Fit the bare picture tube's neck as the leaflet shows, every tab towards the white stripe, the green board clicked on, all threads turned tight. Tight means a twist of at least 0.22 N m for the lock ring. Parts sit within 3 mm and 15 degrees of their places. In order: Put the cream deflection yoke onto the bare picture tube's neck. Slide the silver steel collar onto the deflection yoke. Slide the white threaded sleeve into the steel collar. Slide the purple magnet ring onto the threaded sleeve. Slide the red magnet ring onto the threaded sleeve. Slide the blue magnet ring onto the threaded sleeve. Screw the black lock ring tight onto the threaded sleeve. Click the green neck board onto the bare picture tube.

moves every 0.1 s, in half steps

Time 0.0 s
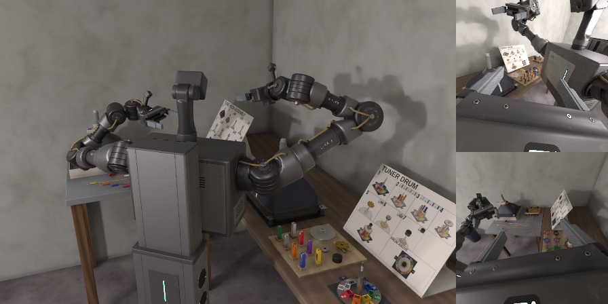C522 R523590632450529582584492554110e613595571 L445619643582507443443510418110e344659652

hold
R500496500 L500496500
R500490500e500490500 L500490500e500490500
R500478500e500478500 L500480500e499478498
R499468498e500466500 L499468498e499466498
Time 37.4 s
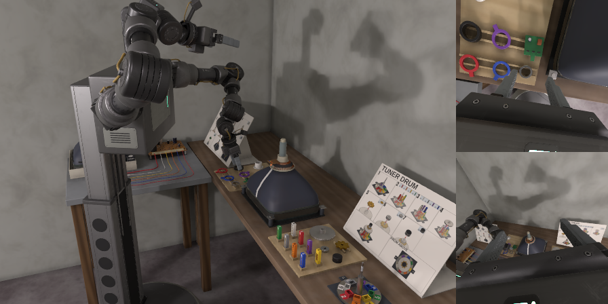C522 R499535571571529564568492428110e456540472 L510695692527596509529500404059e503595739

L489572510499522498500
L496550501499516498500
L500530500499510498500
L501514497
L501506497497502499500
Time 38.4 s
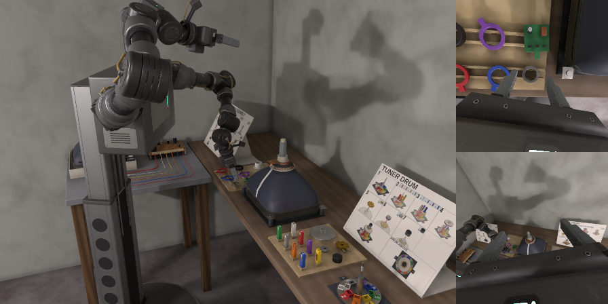C522 R499535571571529564568492428110e456540472 L509707694529596505517500401059e494603745

L502524499
L500532500
L503534501
L501530502
L500522500
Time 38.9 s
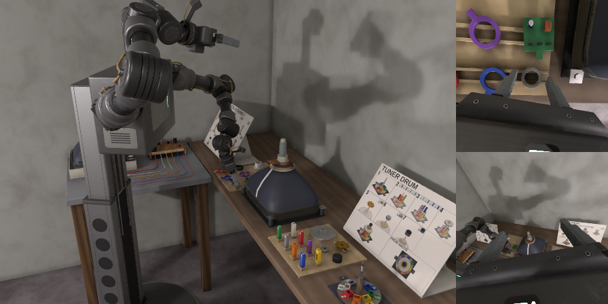C522 R499535571571529564568492428110e456540472 L509715694529596505517500401059e494608744

L499512498
L499506498
L500502500
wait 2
L500500500500500500477
hold
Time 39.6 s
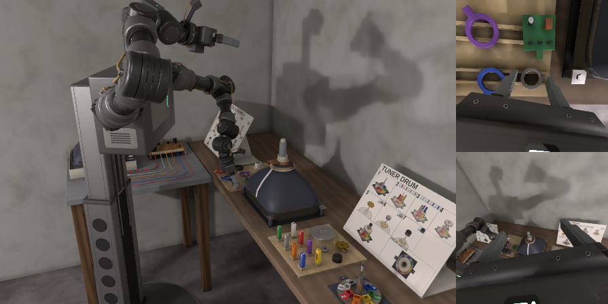C522 R499535571571529564568492428110e456540472 L509716694529596504516500401059e494609744

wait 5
L500500500500500500494
hold
hold
hold
hold
L500486500
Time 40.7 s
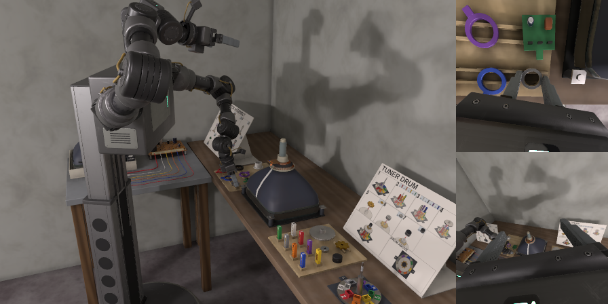C522 R499535571571529564568492428110e456540472 L509716694529596505516500401040e494609743

L502466499
L507440495e515460501
L512418487
L524406478
L534402471503500501500
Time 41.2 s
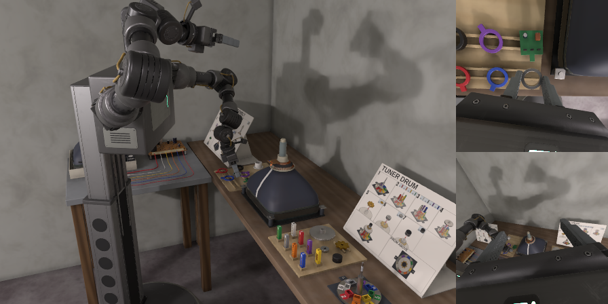C522 R499535571571529564568492428110e456540472 L512700692529596504516499401040e498599743

L539400467
L541400466
L541400466e547422459
L541400466e539420460
L539400467e532406459
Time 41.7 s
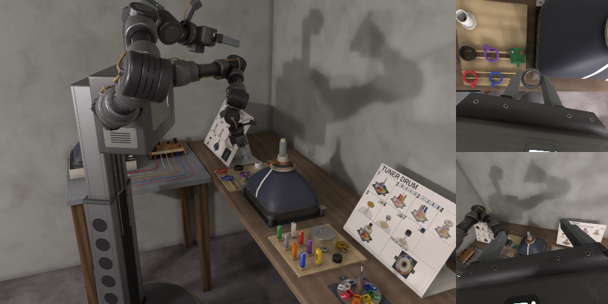C522 R499535571571529564568492427110e456540472 L522675683529596505516500401040e509581734

L538402465e526398454
L540402464e515404465
L542402463e506406464
L547408459499500498500e503406461
L553414453e502418454
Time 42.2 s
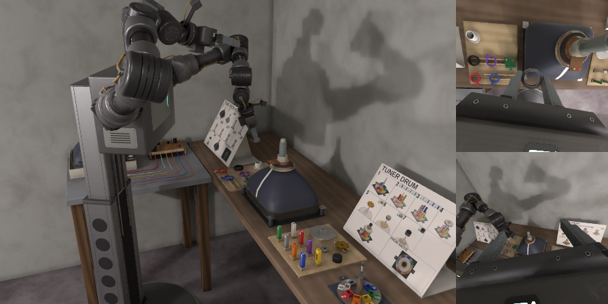C522 R499535571571529564568492428110e456540472 L533650674529595505516500401040e513556724

L561430446
L571446438
L578468433
L577486436
L567500444
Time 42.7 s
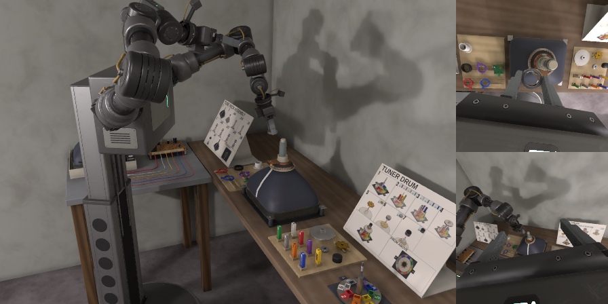C522 R499535571571529564568492427110e456540472 L550638658529596505516500401040e517548709

L554506455
L535508468e515504458
L523506481
L510502492
hold
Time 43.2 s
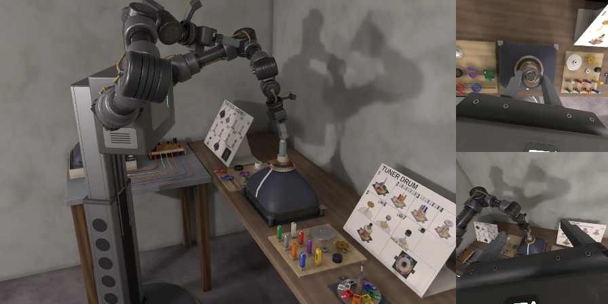C522 R499535571571529564568492428110e456540472 L559639650529595505516500401040e521549700

L500500500
hold
hold
L499504503499500498500
L499510503
L499516503
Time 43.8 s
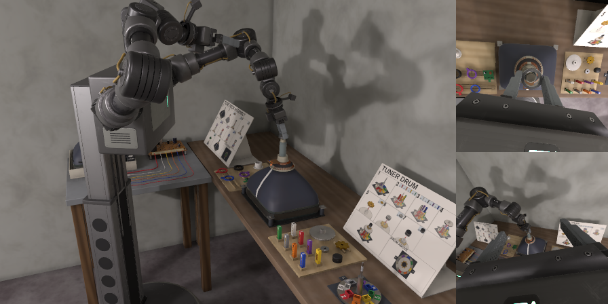C522 R499535571571529564568492428110e456540472 L559640650530595504516499401040e521550700

L499520503
L501520502
L500520500
L500524500
L498530501
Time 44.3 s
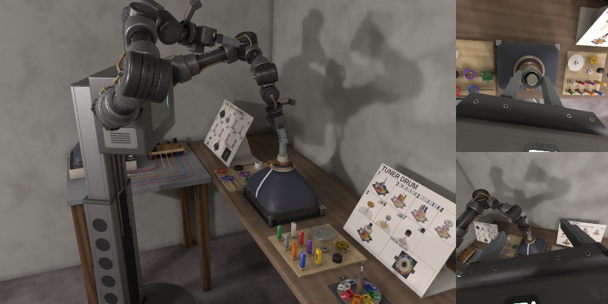C522 R499535571571529564568492428110e456540472 L559646651530595504516499401040e522554700

L500538500
L500542500
L500544500
L500540500
L500532500
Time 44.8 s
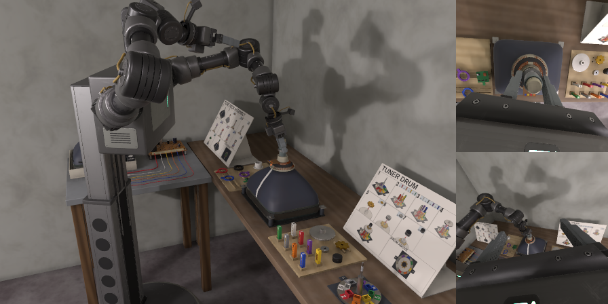C522 R499535571571529564568492428110e456540472 L559656651530595504516499401040e524561699

L501524502
L501518502
L500514500
hold
L500504500
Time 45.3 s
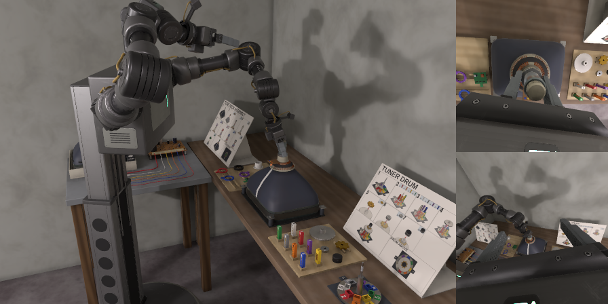C522 R499535571571529564568492428110e456540472 L559660651531595505516499401040e525564699

hold
hold
L500502500500500500522
L500500500
hold
L500498500
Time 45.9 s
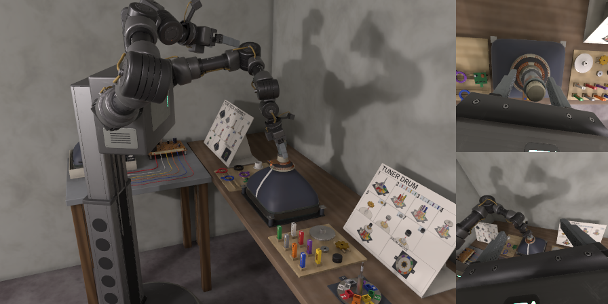C522 R499535571571529564568492428110e456540472 L559660651531595505516500401062e525564698

hold
hold
hold
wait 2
L500486500
L500468500e494472502
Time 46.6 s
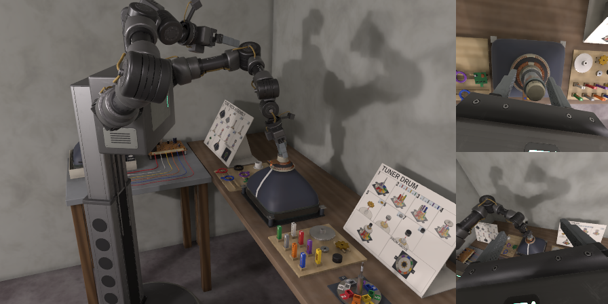C522 R499535571571529564568492428110e456540472 L559659651531595505516500401062e525564699

L500442500e490454502
L499422503
L495414515500498500500
L492422535500494500500
L486448567500490500500
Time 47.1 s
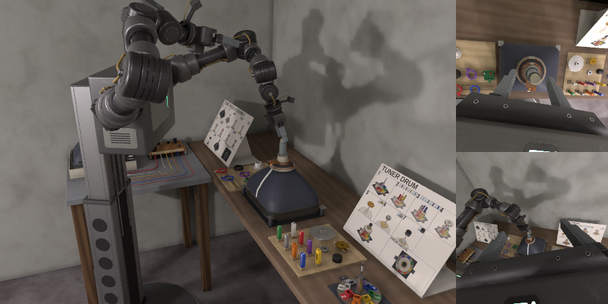C522 R499535571571529564568492428110e456540472 L558641654531595505518499402062e520551703

L484474595500486500500
L481496611500482500500e461498587
L480508614500482500500e459506585
L479522610502482499500e459518581
L477534606502482499500e460530576
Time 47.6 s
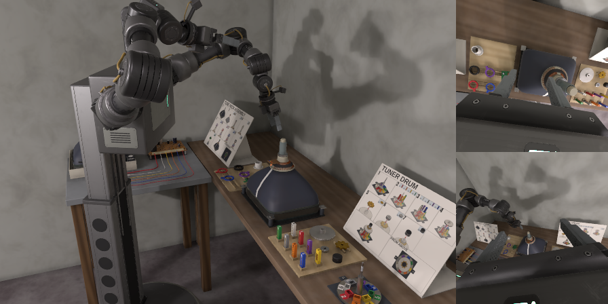C522 R499535571571529564568492428110e456540472 L554640680531595509532499405062e510551724

L479548599502480499500
L481560594500482500500
L484568589500482500500
L483572587500482500497
L483574583502482499500
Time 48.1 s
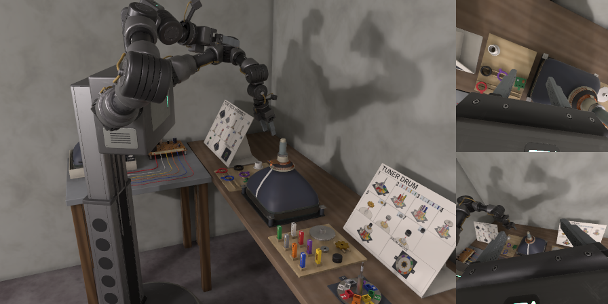C522 R499535571571529564568492428110e456540472 L549655704528595514547499412062e501563741

L483574583502482499500e465560545
L483574583502484499500e461560544
L484572585499484498500e458558543
Re500500500 L484572585499484498500e458552537
L482574583500482500500
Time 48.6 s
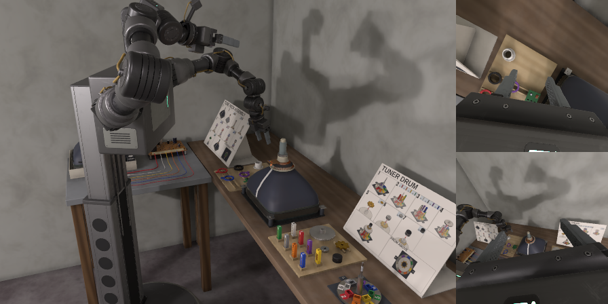C522 R499535571571529564568492428110e456540472 L545675726526595519560500420059e491578751

L483574583502482499500
L485574580501484497500
L484576574499484498500
L485576563499484498500e485544506
L489572545500486500500e501540496
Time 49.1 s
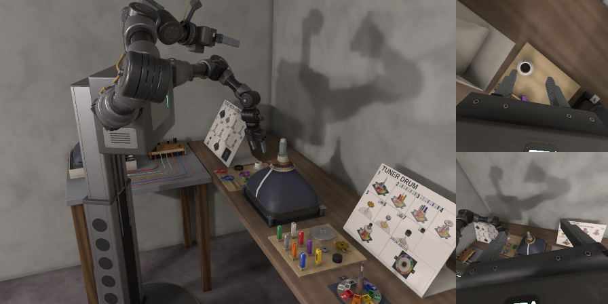C522 R499535571571529564568492428110e456540472 L541694745523594523571500430059e486587755

L494564525502488499500
L501544508502492499500
L501526502
L500512500499498498500
hold
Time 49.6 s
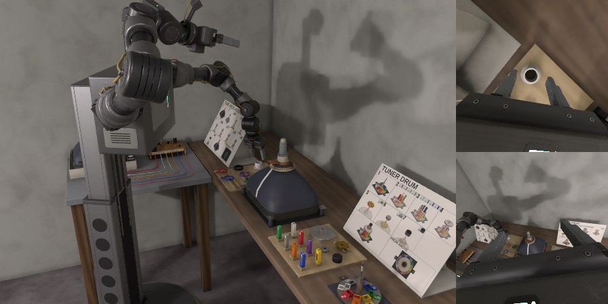C522 R500535571571529564568492428110e456540472 L540705749522594525576500435059e488593753

hold
hold
hold
hold
hold
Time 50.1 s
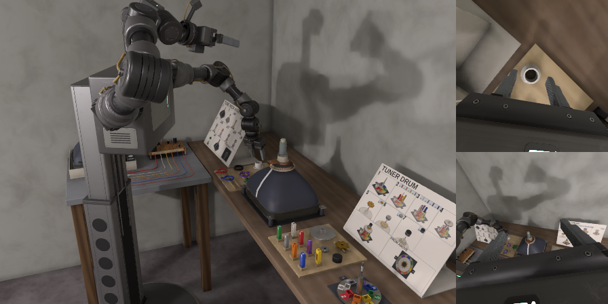C522 R499535571571529564568492428110e456540472 L540705749522594525576500435059e488593753

L499512498
L499526498501500502500
L501536497
L501536497
L499530498
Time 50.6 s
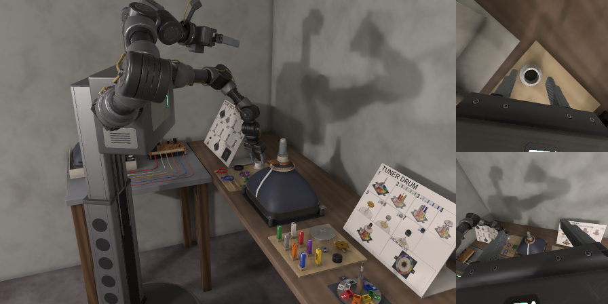C522 R499535571571529564568492428110e456540472 L540711749521594525576501435059e491597750

L497522499
L498514501
L500506500
hold
hold
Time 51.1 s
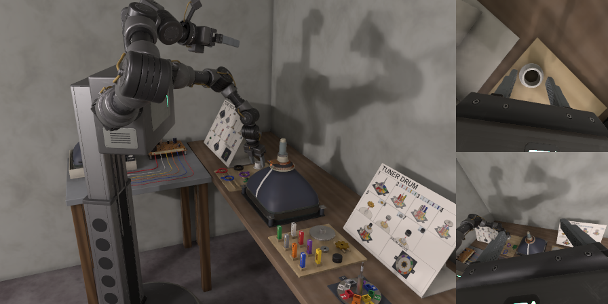C522 R499535571571529564568492428110e456540472 L540715749521594525576500435059e491599749

L500500500500500500472
L500500500
hold
hold
hold
hold
L500500500500500500493
L500500500500500500504
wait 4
L500486500
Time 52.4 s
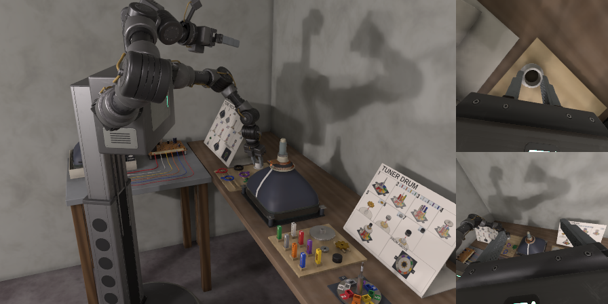C522 R499535571571529564568492428110e456540472 L540715748521594525576500435036e491599749

L501468497
L503440486
L505422473
L508412452e504454505
L512414434
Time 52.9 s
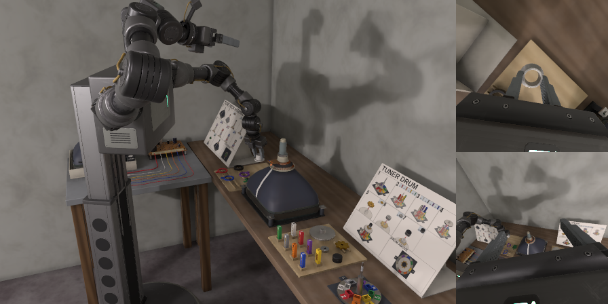C522 R499535571571529564568492428110e456540472 L541700743522594525576500435036e489591752

L515416424
L515420424
L516420422
L514420422
L514418422e546458462
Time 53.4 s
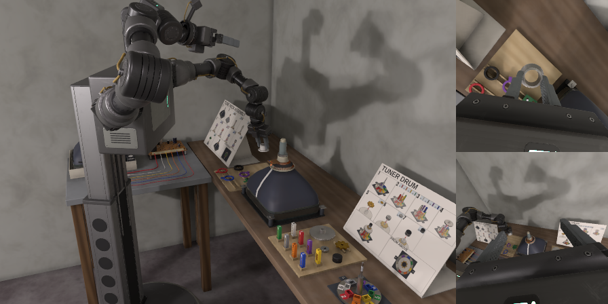C522 R499535571571529564568492428110e456540472 L545679724522594525576500434036e497583747

L516418422e549444452
L516418422e551426443
L516420422e548420438
L514420422e543416431
L514418422e536410425
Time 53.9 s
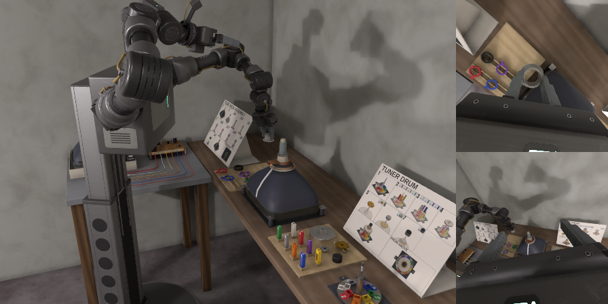C522 R499535571571529564568492427110e456540472 L549658704522594525576500435036e508565733

L512418423e528412426
L514422422e522418422
L516430415e521428418
L518438408e520440414
L519452401500500500500e521452405
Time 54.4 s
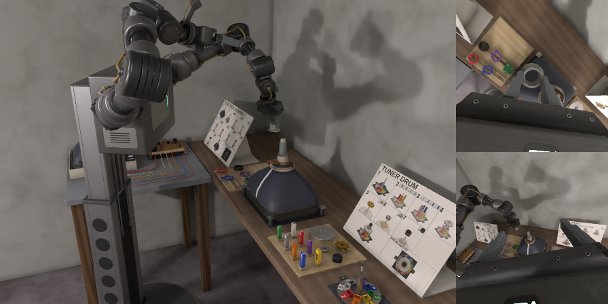C522 R499535571571529564568492428110e456540472 L552639683521594526576501435036e514545712

L520464397e519458395
L519480395e521474394
L519494399e521494401
L517504413
L513510431
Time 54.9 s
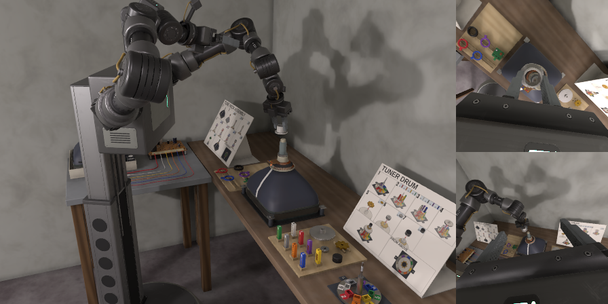C522 R499535571571529564568492427110e456540472 L557634657521594526576501435036e519540687

L509510454
L505506473
L502502489
hold
hold
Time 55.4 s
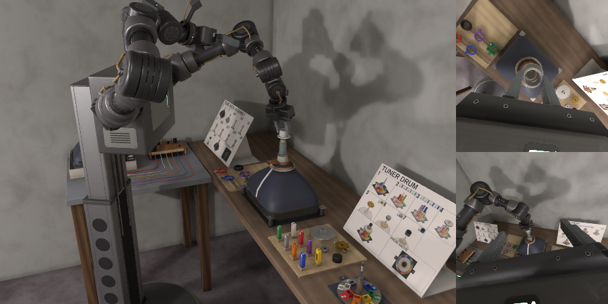C522 R499535571571529564568492428110e456540472 L559636650521594526576500435036e521541681

L498506501
L496512501
L496518501
L498518501
L500520500
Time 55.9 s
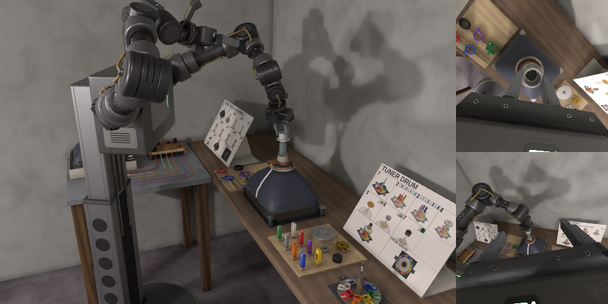C522 R499535571571529564568492428110e456540472 L558639650522594526576500435036e522543681

L500522500
L500526500
L500530500
L500534500
L500538500
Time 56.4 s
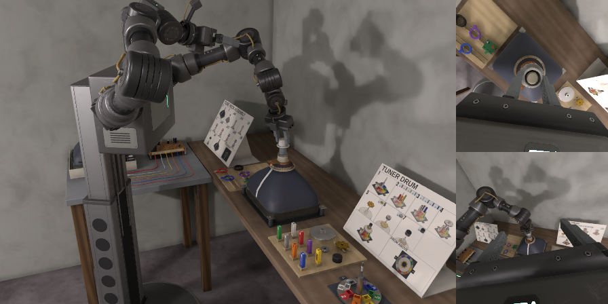C522 R499535571571529564568492428110e456540472 L558647650521594526576501435036e524548680

L500536500
L500532500
L500524500
L498518501
L498512501
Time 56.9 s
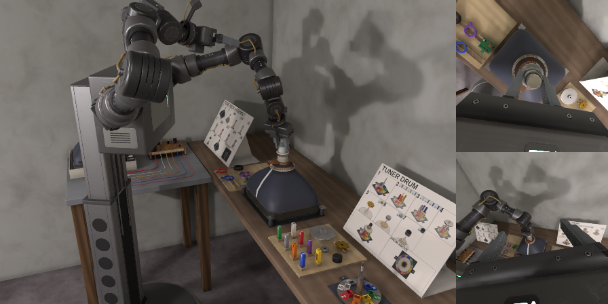C522 R499535571571529564568492428110e456540472 L558654650522594526576500435036e525554679

L500512500
hold
L500504500
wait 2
L500502500500500500526
L500500500
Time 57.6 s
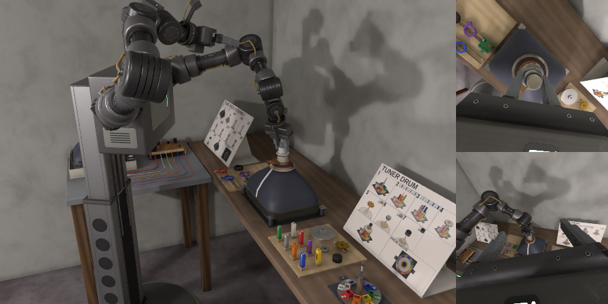C522 R499535571571529564568492428110e456540472 L558655650522594526576500435036e526555679

hold
hold
hold
L498498501
hold
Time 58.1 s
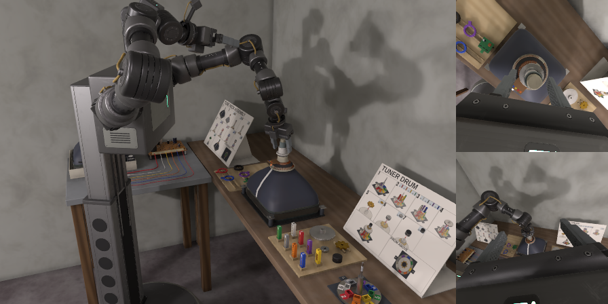C522 R499535571571529564568492428110e456540472 L558654650522594526576501435062e526555679

hold
hold
L500486500e495484493
L500468500
L499442503
L493426511
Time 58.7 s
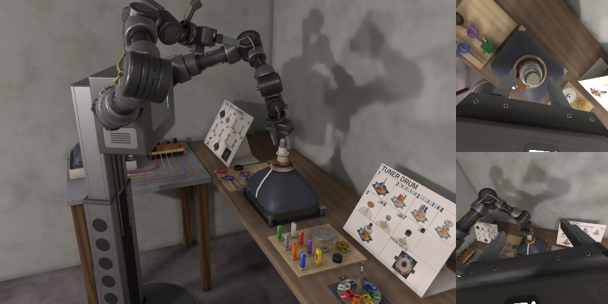C522 R499535571571529564568492428110e456540472 L558648650522594526576500435062e524549679

L480430537498502501500
L465448566497506503500
L456470589497508503500
L451484599497510503503
L449496600496510506500e460490611
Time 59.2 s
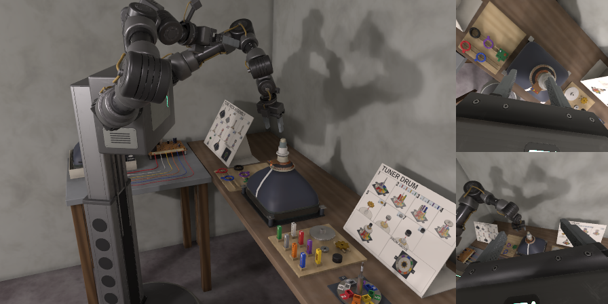C522 R499535571571529564568492428110e456540472 L550637667522595522572500431062e517540700

L448506598496510506500
L450520591496510506500
L451538588496510506500
L456558582498510505500
L461572574498510505500
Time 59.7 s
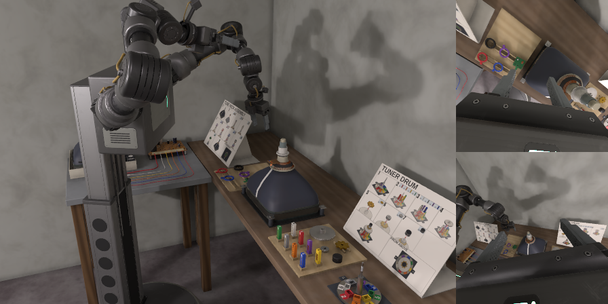C522 R499535571571529564568492428110e456540472 L537644690519597517565500424065e506546728

L463582569498510505500
L466586564495510504500e461586578
L466588559497510503500e457600575
L467588561497510503503e449598570
L469588560497510503500e444588561
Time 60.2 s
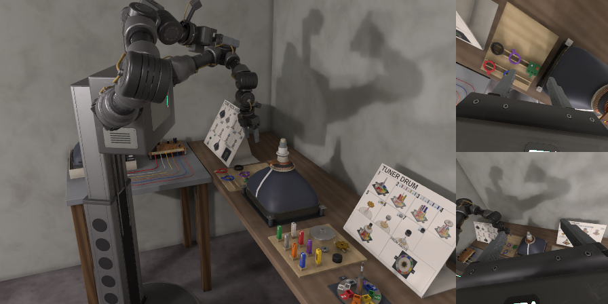C522 R499535571571529564568492428110e456540472 L528666707517598512558500419067e496568747

L468590559496510506500e443578553
Re499500498 L472592551498510505500e452566537
L475596543497510503500e459562528
L480598533497510503500
L486598524497510503500
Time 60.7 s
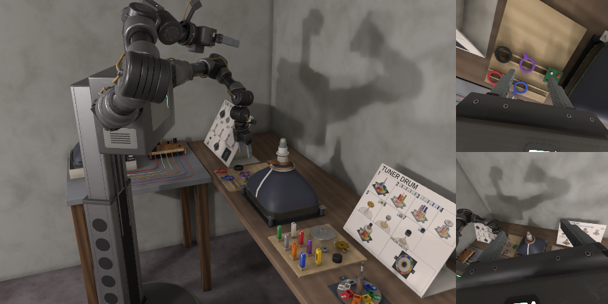C522 R499535571571529564568492428110e456540472 L521690719513599508551501414068e485586755

L493586515497508503500
L496570508497506503500
L498544501498504501500
L497526499
L499512498500502500500
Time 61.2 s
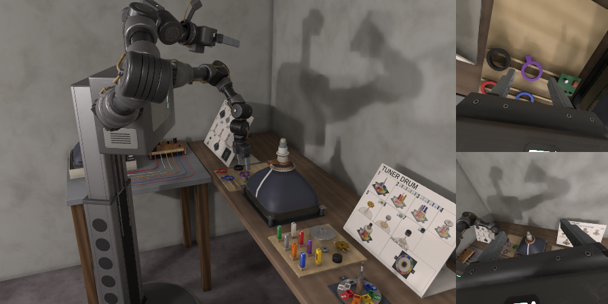C522 R499535571571529564568492428110e456540472 L520706722511599506546500411068e487593753

L500506500
hold
hold
hold
hold
L501512497
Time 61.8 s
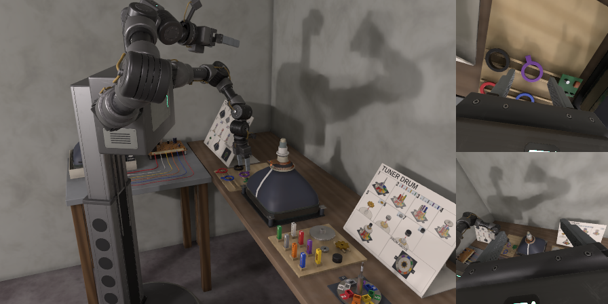C522 R499535571571529564568492428110e456540472 L520707722511599506546500411068e487593753

L501526497
L502536499
L500536500
L500530500
L499522498
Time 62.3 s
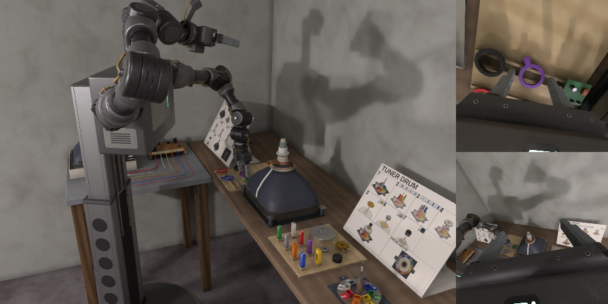C522 R499535571571529564568492428110e456540472 L521715721511599506546501411068e490598750

L500514500
Le492510503
L500502500
hold
hold
L500500500497500499478
